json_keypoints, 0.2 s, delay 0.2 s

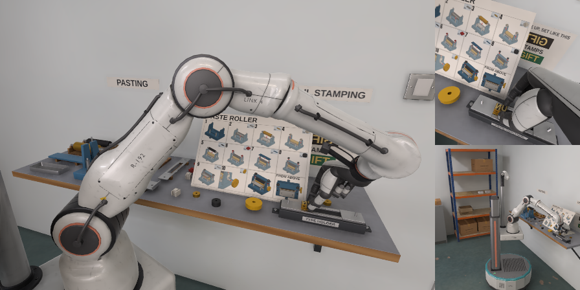R 561 -315 58, -8 36 -93, 94 32 4, 4, tips 23 48 176, 23 82 178, 9 64 89, -15 61 79, -31 60 72. Base. Camera -118 -447 452, 76 56 -33, 60 -80 2
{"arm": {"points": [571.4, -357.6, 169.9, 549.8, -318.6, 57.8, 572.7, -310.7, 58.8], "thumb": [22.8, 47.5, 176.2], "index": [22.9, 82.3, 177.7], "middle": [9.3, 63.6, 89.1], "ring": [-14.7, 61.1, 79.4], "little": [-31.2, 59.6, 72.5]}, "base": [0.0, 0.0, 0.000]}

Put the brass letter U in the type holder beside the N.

{"arm": {"points": [567.7, -357.9, 167.7, 550.0, -317.2, 55.8, 568.9, -310.7, 56.9], "thumb": [23.9, 61.6, 172.0], "index": [24.7, 70.5, 173.7], "middle": [9.2, 63.1, 89.7], "ring": [-15.1, 61.6, 79.0], "little": [-30.5, 59.6, 72.6]}, "base": [0.1, -0.1, 0.000]}
